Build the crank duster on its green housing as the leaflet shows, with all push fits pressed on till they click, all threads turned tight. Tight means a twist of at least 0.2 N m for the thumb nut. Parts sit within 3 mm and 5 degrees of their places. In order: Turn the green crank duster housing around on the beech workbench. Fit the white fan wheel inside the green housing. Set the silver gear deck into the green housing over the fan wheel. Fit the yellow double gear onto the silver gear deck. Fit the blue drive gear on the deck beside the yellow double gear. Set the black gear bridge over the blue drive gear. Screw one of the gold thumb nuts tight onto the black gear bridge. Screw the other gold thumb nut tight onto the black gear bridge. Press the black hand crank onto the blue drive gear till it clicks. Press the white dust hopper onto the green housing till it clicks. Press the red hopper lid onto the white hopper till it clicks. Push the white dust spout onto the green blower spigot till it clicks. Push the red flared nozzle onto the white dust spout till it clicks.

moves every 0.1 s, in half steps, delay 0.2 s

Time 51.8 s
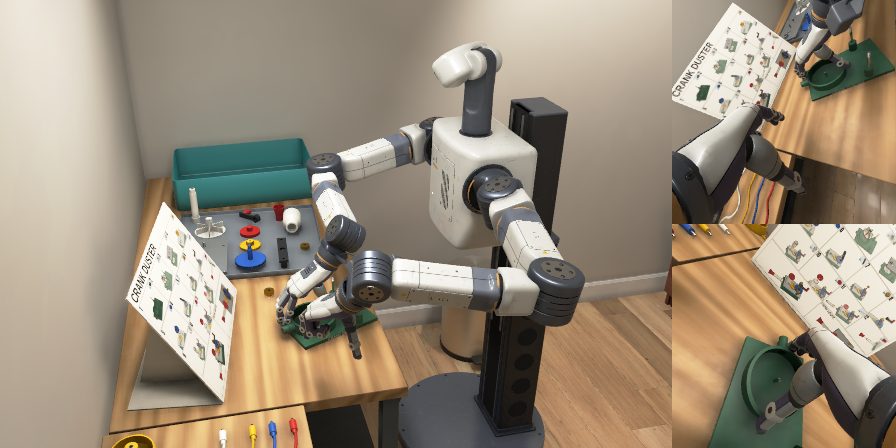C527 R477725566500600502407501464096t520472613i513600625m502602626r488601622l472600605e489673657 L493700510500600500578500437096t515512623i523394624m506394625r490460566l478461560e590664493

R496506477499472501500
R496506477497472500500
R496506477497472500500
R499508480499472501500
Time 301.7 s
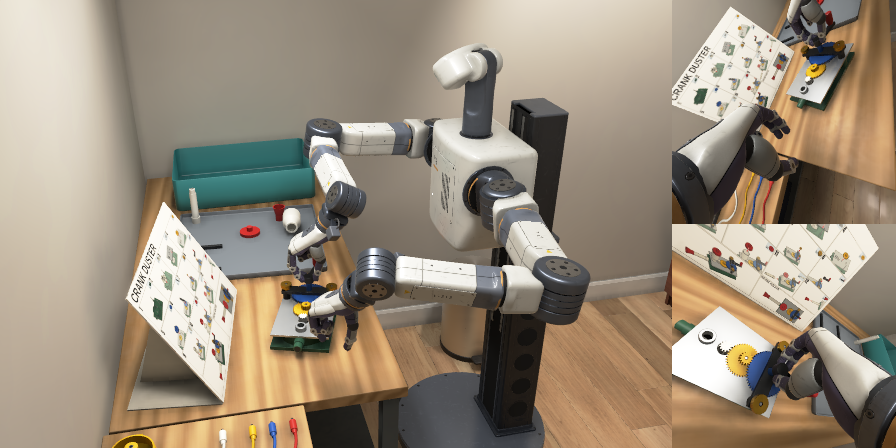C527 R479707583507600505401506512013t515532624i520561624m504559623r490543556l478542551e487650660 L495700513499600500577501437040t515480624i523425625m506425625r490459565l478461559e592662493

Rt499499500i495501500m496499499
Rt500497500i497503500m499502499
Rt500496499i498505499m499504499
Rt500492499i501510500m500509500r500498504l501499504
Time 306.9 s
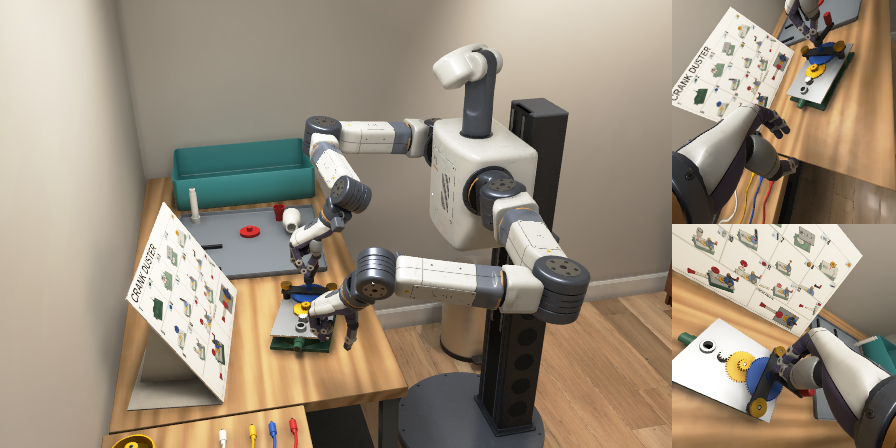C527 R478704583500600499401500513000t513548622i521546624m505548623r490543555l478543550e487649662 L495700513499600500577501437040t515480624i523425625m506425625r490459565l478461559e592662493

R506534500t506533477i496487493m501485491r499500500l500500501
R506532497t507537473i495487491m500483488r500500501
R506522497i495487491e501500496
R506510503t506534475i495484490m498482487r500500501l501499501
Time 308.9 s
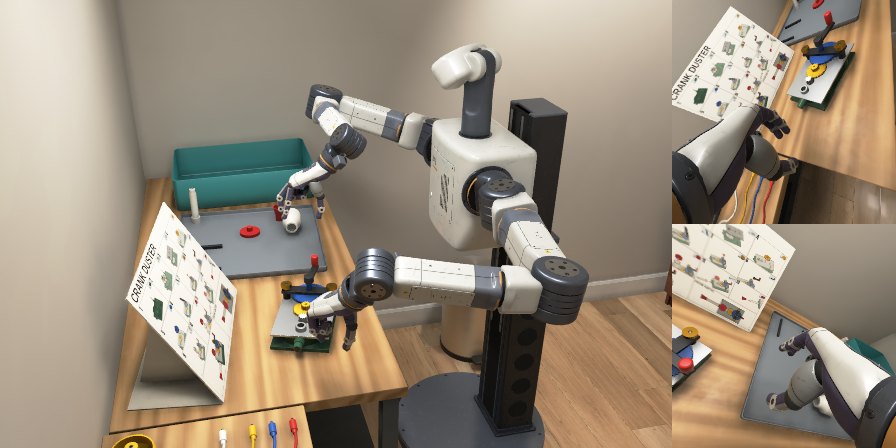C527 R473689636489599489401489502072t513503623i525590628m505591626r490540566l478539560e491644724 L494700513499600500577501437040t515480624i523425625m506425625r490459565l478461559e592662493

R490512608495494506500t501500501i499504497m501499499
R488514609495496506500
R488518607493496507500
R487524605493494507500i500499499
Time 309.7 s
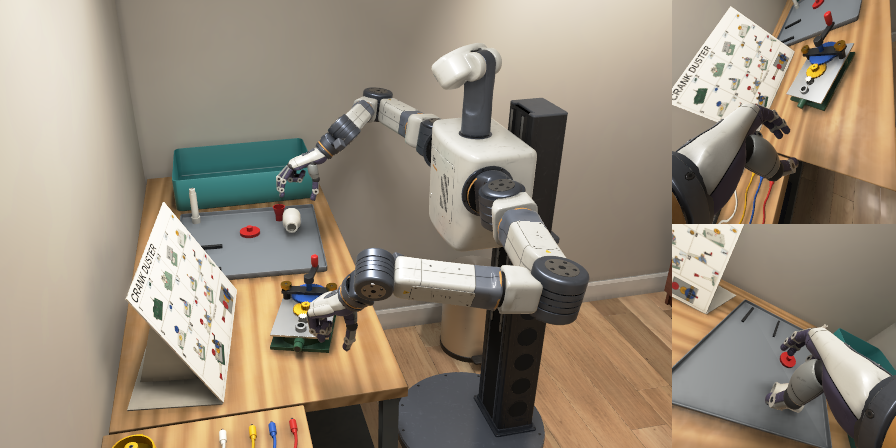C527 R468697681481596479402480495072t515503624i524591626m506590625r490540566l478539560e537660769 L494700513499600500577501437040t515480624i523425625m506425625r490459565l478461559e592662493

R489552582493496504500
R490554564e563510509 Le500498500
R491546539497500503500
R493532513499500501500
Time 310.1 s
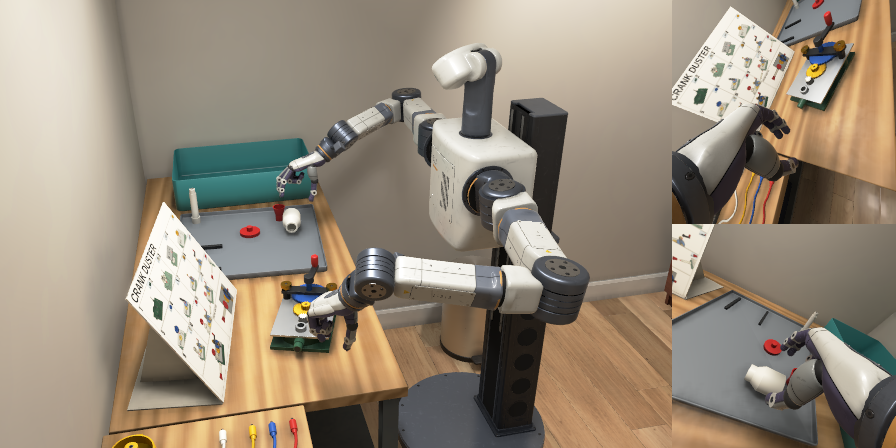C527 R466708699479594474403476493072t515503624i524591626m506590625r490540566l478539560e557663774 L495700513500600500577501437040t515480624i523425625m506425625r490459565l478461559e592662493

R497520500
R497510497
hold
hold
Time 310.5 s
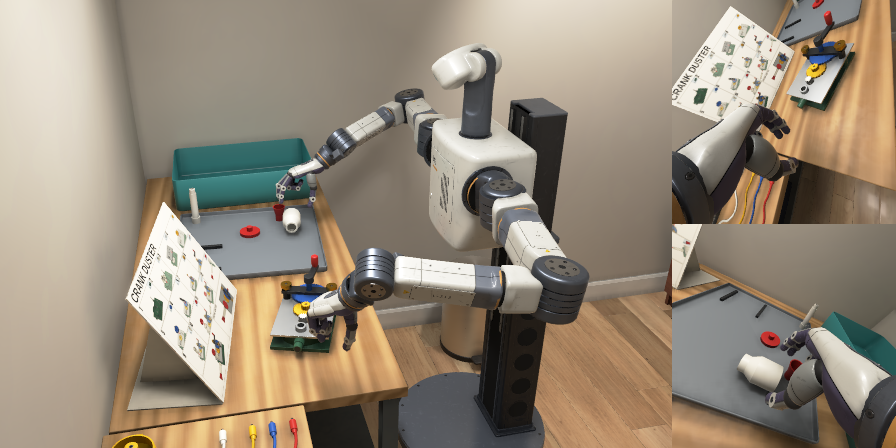C527 R465713701478594474403475493072t515503624i524591626m506590625r490540566l478539560e558663774 L494700513500600500577501437040t515480624i523425625m506425625r490459565l478461559e592662493

hold
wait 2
R497514494499500501500
R493528490496500502500
R490538488496500502500
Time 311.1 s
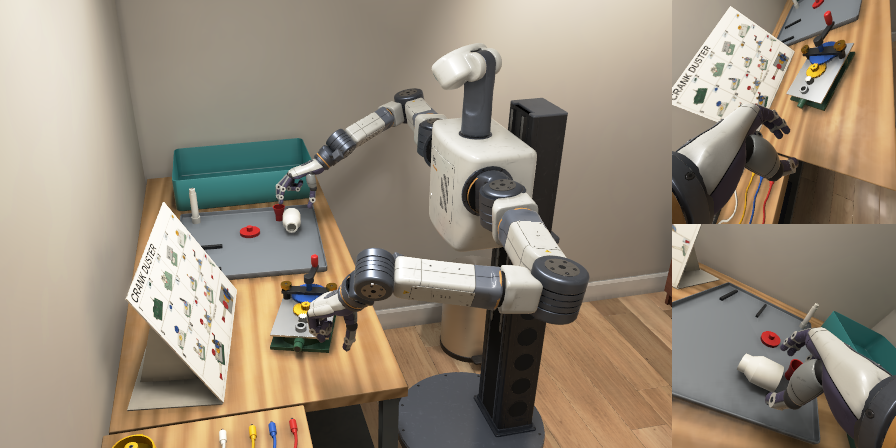C527 R465714700478594473403475493072t515503624i524591626m506590625r490540566l478539560e557663774 L495700513499600500577501437040t515480624i523425625m506425625r490459565l478461559e592662493

R490540488t500506500i500497499m500495500
R491538489499502501500
R493532490t500506500i500496500m500495500
R494518495t500502500m500499500
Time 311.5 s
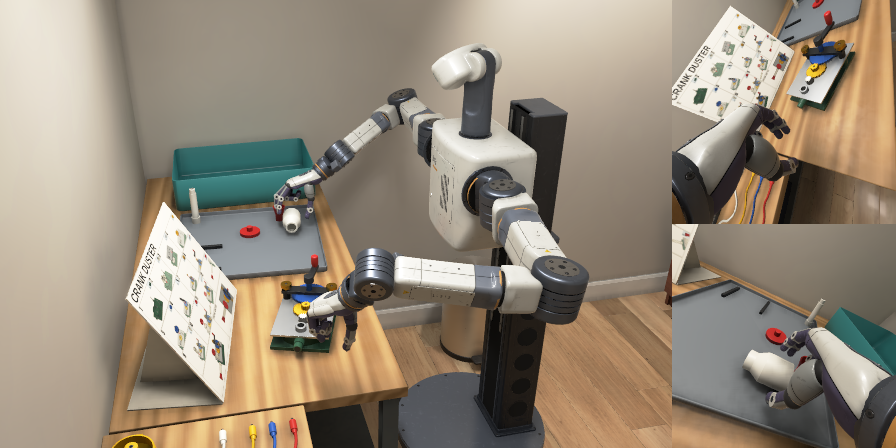C527 R462722698477593471404474494065t515507624i524588625m506586625r490540566l478539560e552663773 L494700513500600500577500437040t515480624i523425625m506425625r490459565l478461559e592662493

R497506497t501507500i500495500m500496500r500500499l501500499
Rt500503500i500498500m500498500l501500500
Rt500509500i500496500m500495500r500500498l500500498
Rt500504500i500495500m500495500r500500501l500500501
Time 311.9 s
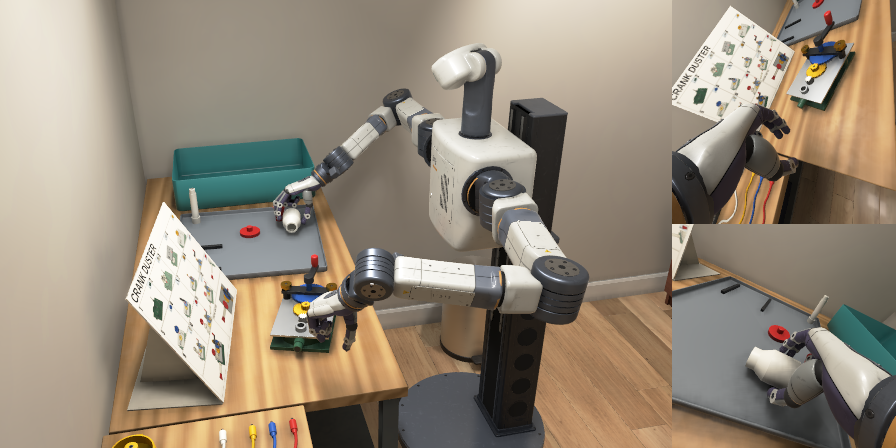C527 R462725697476593471404474494056t515512624i524584625m506583625r490540566l479539559e549663772 L494700513500600500577501437040t515480624i523425625m506425625r490459565l478461559e592662493

Rt500504500i500495500m500495500r500500501l500500501
Rt500498500i500495500m500501500
Rt500503500i500499500m500499500
Rt501511499i500497500m500496499r500500498l500500498
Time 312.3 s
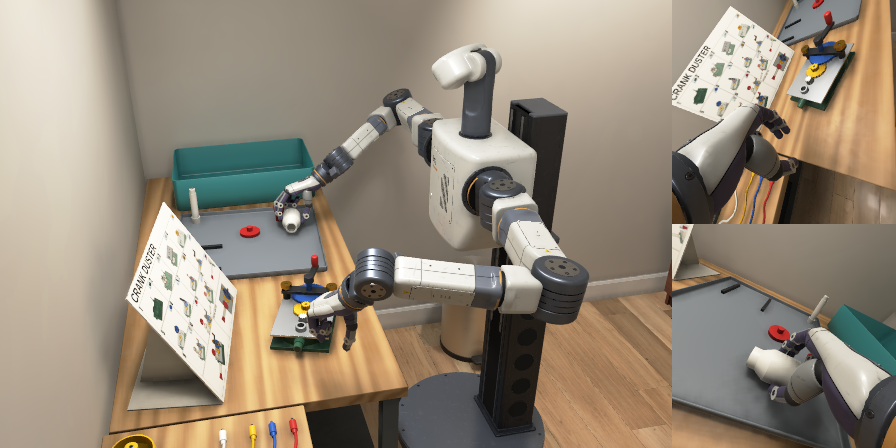C527 R462725697476593471404474494050t515514624i524580625m506580625r490540566l479539560e549663772 L494700513500600500577501437040t515480624i523425625m506425625r490459565l478461559e592662493

Rt501518497i499494499m500492498r500500497l501500497
Rt501518497i499492499m500491498
Ri499490499m500490498r500500497l501501497
Rt501517497r500500497
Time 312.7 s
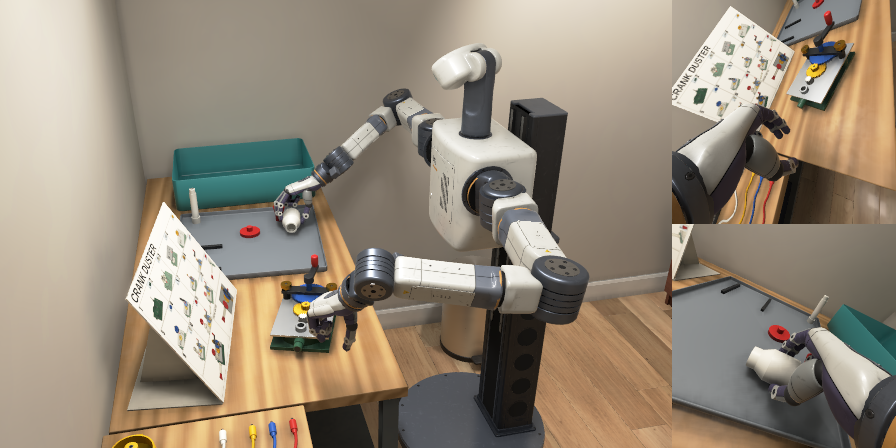C527 R462725697476593471404474495048t515517624i524580625m506580625r490540563l479539557e549663772 L494700513500600500577501437040t515480624i523425625m506425625r490459565l478461559e592662493

Rl500500498
Ri499491499r500500497l500500498
hold
R500498500r500501497l500501498
R500484497500498500500
R501466490503496500500r500501498l500501498
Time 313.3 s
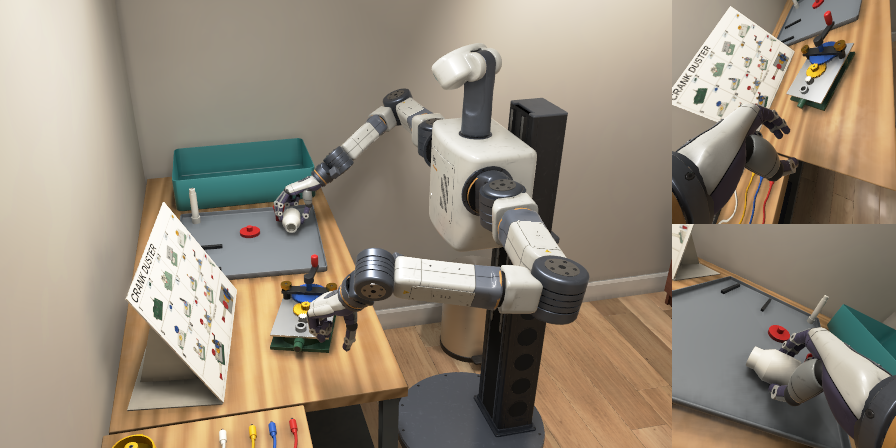C527 R462725697476593471404474495048t515517624i524579625m506579625r490540559l479540554e549663772 L494700513500600500577501437040t515480624i523425625m506425625r490459565l478461559e592662493

R503446473508492500500
R505432456514488499500
R505424442518484501500r499501499l500501499
R506420432520482502500
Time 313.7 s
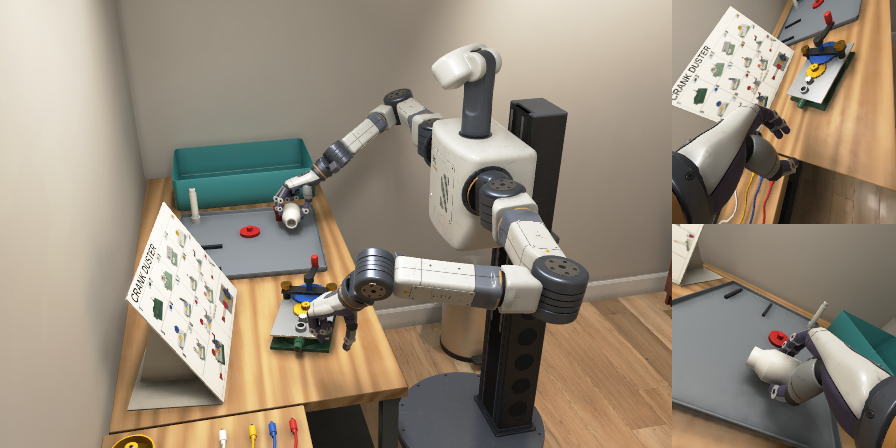C527 R462716693478594474404474489048t515517624i524579625m506579625r490541557l478541552e547663772 L495700513499600500577500437040t515480624i523425625m506425625r490459565l478461559e592662493

R506424423523480502500
R507432416527476503500r500502499e405468461
R510446411527476506500e399458447
R510458411527476506500e403452440
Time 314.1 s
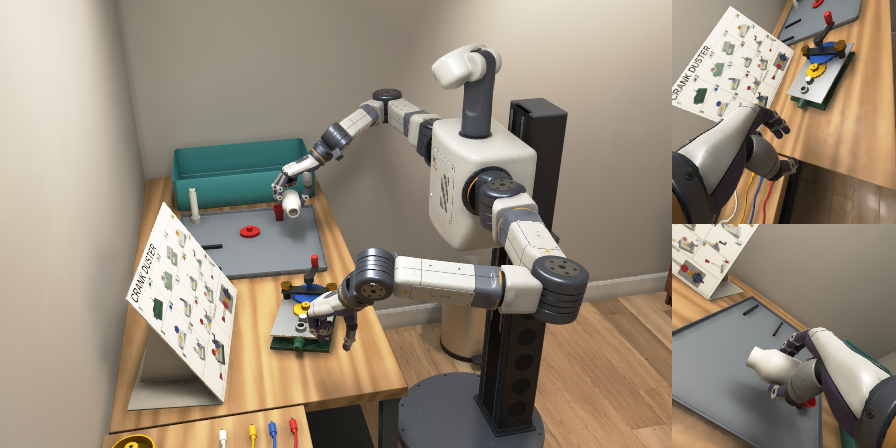C527 R463700679479597487407476472048t515517624i524579625m506579625r490542556l478542551e530659766 L495700513500600500577500437040t515480624i523425625m506425625r490459565l478461559e592662493

R511468409526476508500
R511474409526476508500
R511480409526476510500
R509484408524476512500
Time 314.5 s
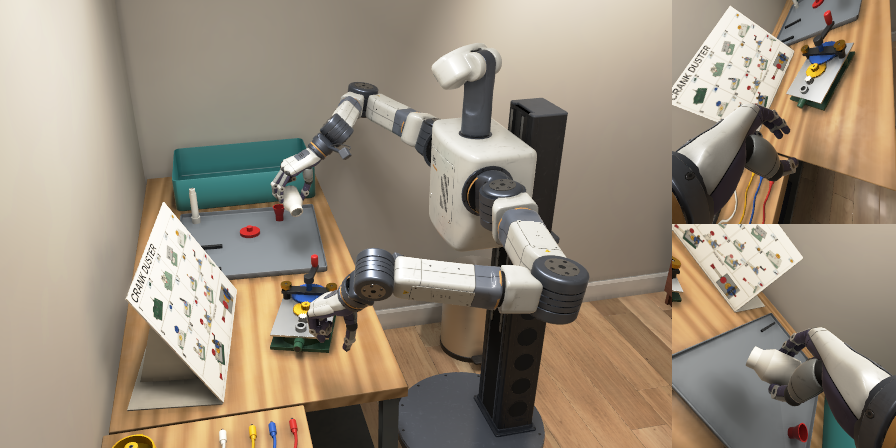C527 R465691660475597502415480451048t515517624i524579625m506579625r490543556l478542551e510649751 L494700513500600500577500437040t515480624i523425625m506425625r490459565l478461559e592662493

R511486406524478512500e433458399
R512488408523478513500e444458396
R514488409523476516500e455460395
R512488410523476516500e464466395
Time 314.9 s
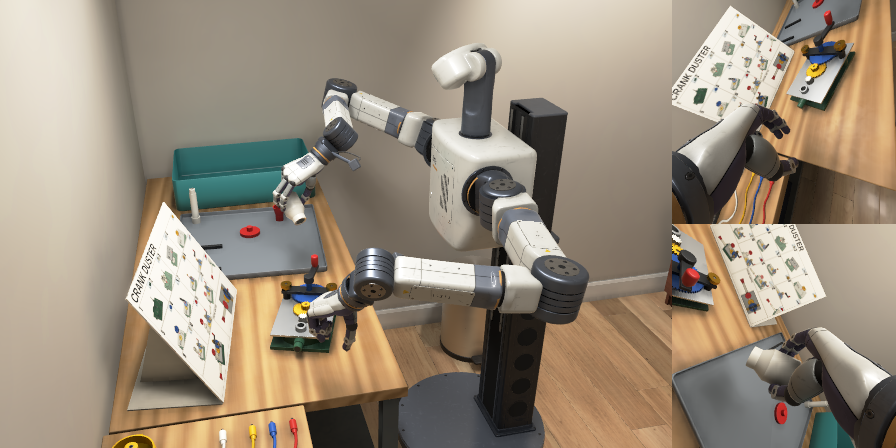C527 R467688640466593516426484434048t515517624i524579625m506579625r490543556l478542551e495640730 L494700513500600500577500437040t515480624i523425625m506425625r490459565l478461559e592662493

R512488408522476518500e472466392
R512490408520478519500e481468392
R515488407521478522500
R515488407521478522500
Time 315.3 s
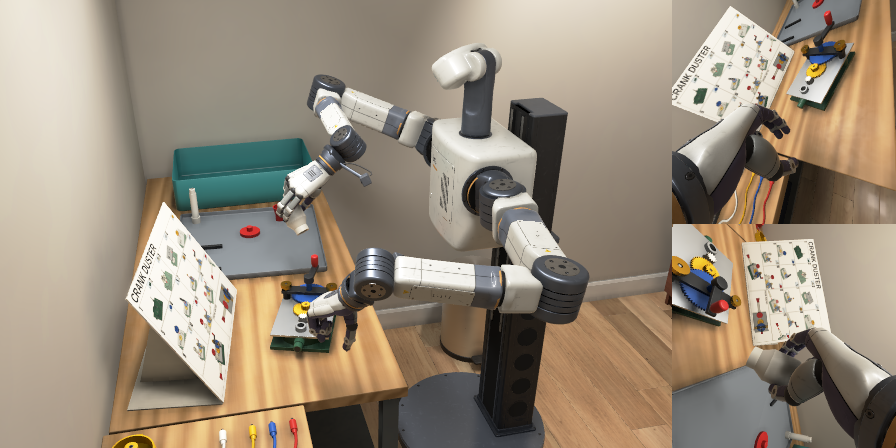C527 R469685621452584524441489420048t515517624i524579625m506579625r490543556l478542551e489633707 L494700513500600500577500437040t515480624i523425625m506425625r490459565l478461559e592662493

R514490409518476522500
R512490410516476523500e508480409
R514494409516478523500e514480406
R514496406515478525500e518486407
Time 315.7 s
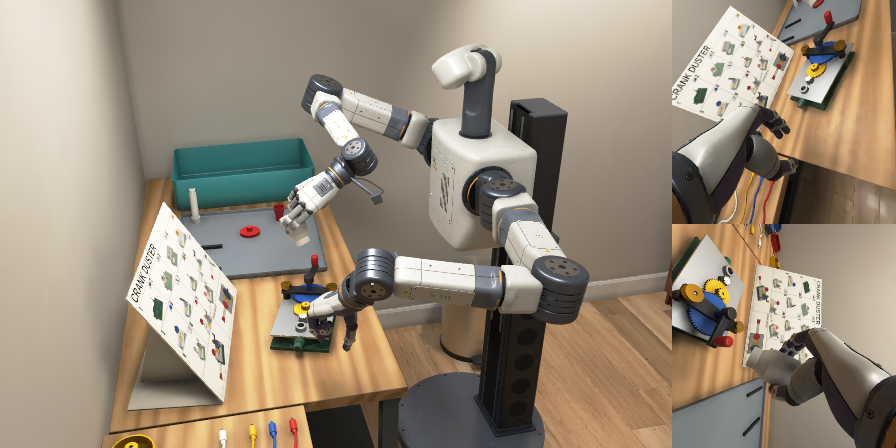C527 R471682601435571526457493410048t515517624i524579625m506579625r490543556l478542551e488628686 L494700513500600500577500437040t515480624i523425625m506425625r490459565l478461559e592662493

R512504408514478526500e515504413
R512512410511478526500e504538422
R514526412509478528500e493574428
R511540412508478527500e492598432
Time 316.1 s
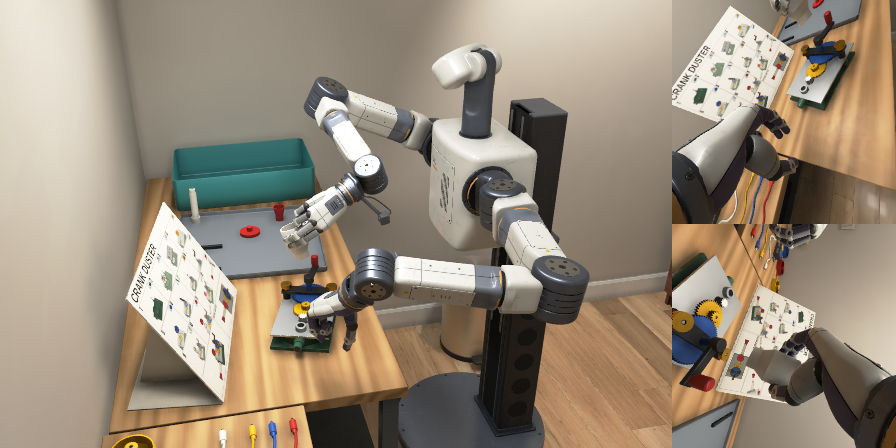C527 R473681581419554522472497404048t515517624i524579625m506579625r490543556l478542551e491630666 L495700513500600500577500437040t515480624i523425625m506425625r490459565l478461559e592662493

R510556416505478527500e496610439
R510568425504480525500e502616448
R510574436502484521500e507614460 Le500498500
R507568452502488515500e510602474
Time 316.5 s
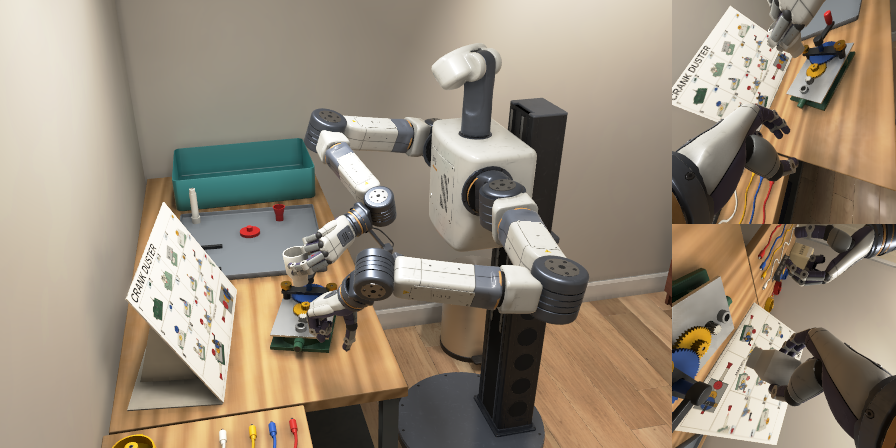C527 R475690562407536511488499401048t515517624i524579625m506579625r490543556l478542551e490652652 L494700513500600500577500437040t515480624i523425625m506425625r490459565l478461559e592662493

R505552472500492511500e508574488
R501536487500494506500e504548498
R500520497e501528501
R499510501e500522503
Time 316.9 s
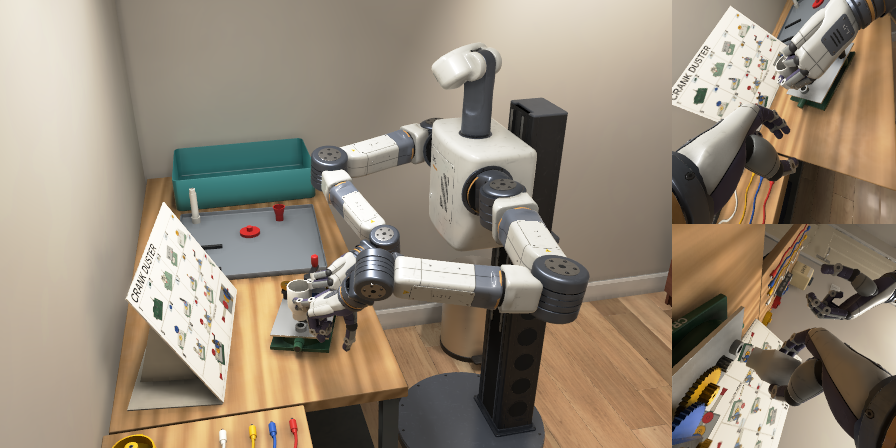C527 R476702553404526504495500400048t515517624i524579625m506579625r490543556l478542551e492669648 L494700513500600500577500437040t515480624i523425625m506425625r490459565l478461559e592661493

R500504500500500500500e500524506
Re500520506
hold
Rt500517497i500491499
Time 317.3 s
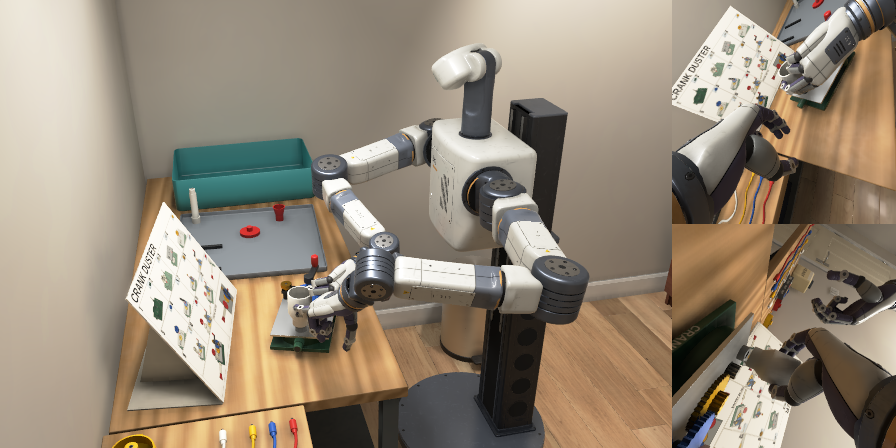C527 R476705552403526504496500400048t515517624i524579625m506579625r490543556l478542551e492674649 L494700513499600500577501437040t515480624i523425625m506425625r490459565l478461559e592662493

hold
hold
R499500501
R499500501500500497500e499514507
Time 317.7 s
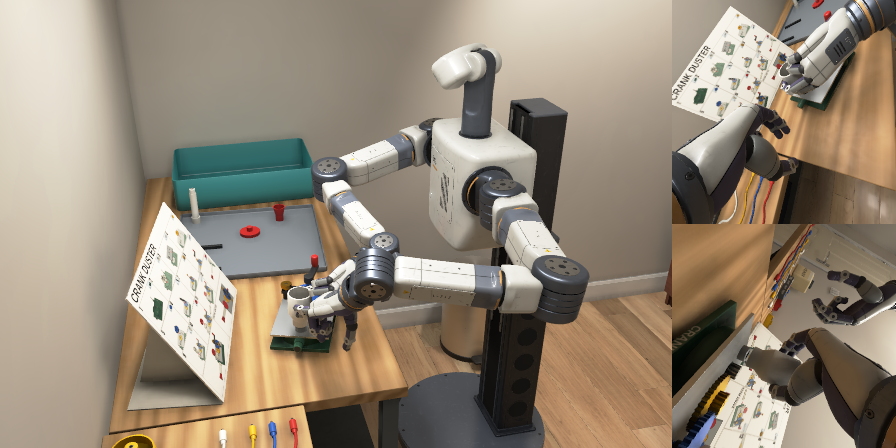C527 R476705553403526504496500400048t515517624i524579625m506579625r490543556l478542551e492674649 L494700513500600500577501437040t515480624i523425625m506425625r490459565l478461559e592662493

R497502500501500496500e502522504
R497506500501500496500e502526507
R499508501500500497500e503522503
R501512501e503520503
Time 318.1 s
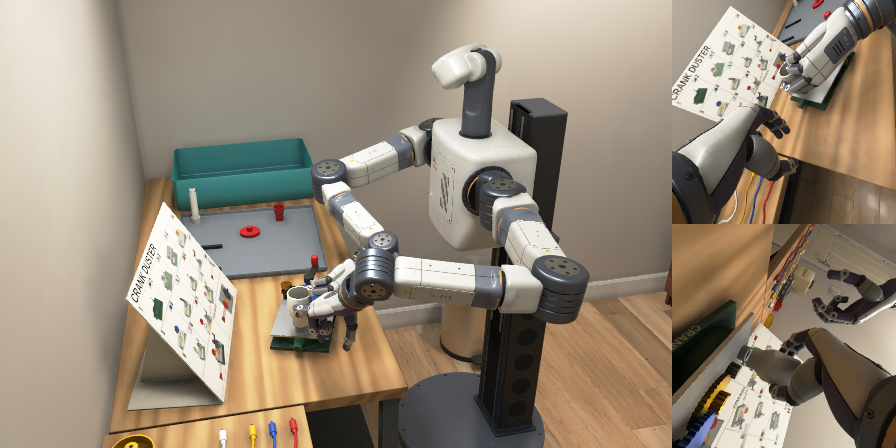C527 R476705553404528504496501400048t515517624i524579625m507579625r490543556l478542551e492678651 L494700513500600500577501437040t515480624i523425625m506425625r490459565l478461559e592662493

R500512500e503518503
R500512500e504518501
R500512500e504518501
R500510500e504518501
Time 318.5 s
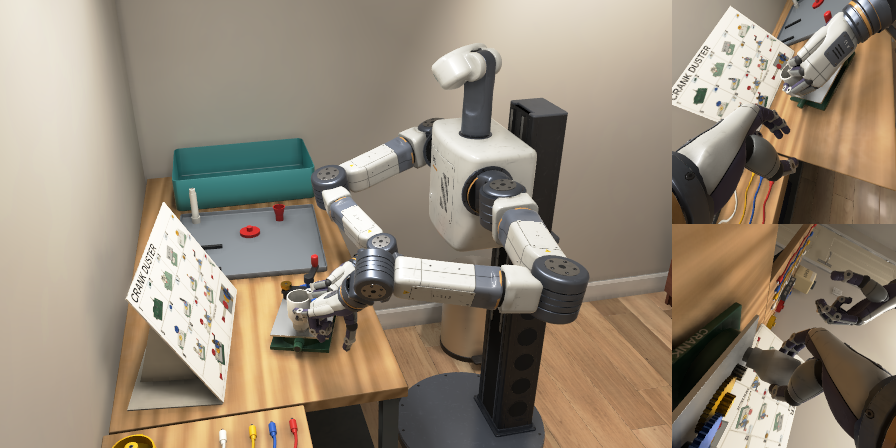C527 R476708553404529504496500400048t515517624i524579625m507579625r490543556l478542551e493682651 L494700513500600500577501437040t515480624i523425625m506425625r490459565l478461559e592662493

R500510500e503516503
hold
hold
R500500500
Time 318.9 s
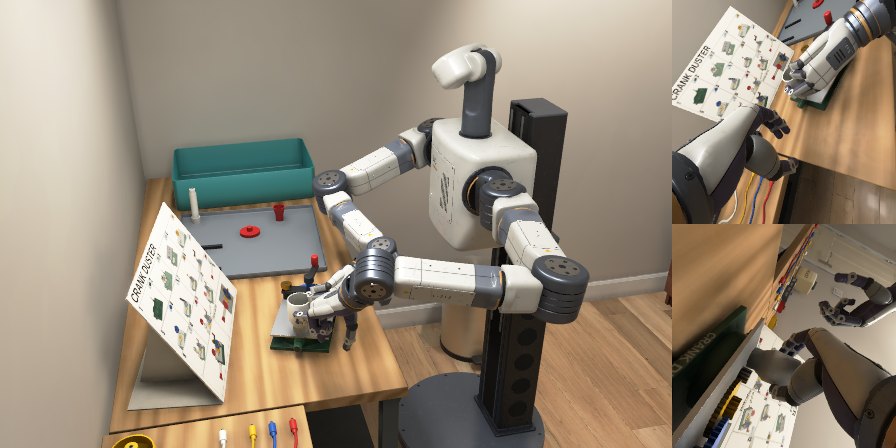C527 R476709553404528504496500400048t514517624i524579625m506579625r490543556l478542551e494684652 L495700513499600500577501437040t515480624i523425625m506425625r490459565l478461559e592662493

Rt503517497
hold
hold
hold
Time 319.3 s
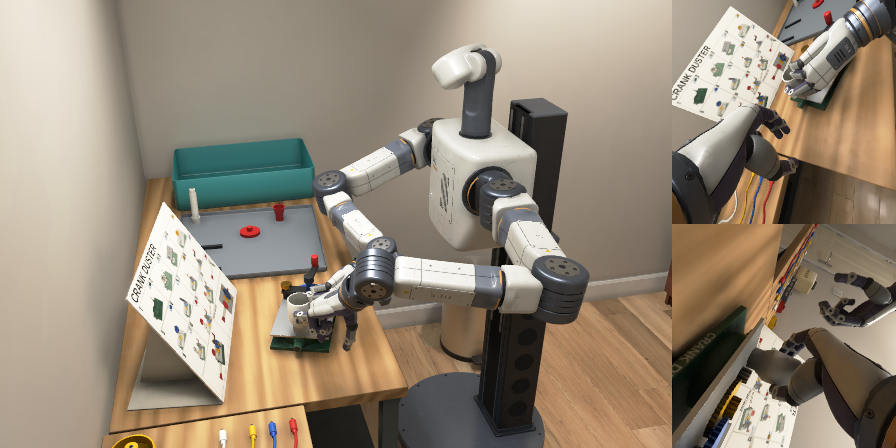C527 R476709553404529504496500400048t515516624i524579625m506579625r490543556l478542551e494684652 L494700513499600500577501437040t515480624i523425625m506425625r490459565l478461559e592662493

hold
R497502500t503529493i499486498m499486497r500499501e501508501
R497504500t504543485i498478496m499478494l500499501e504518504
R499508501t505544484i498477495m499478493e506524505
R500512500t505545483i498476495m500477493r500501500e507524504
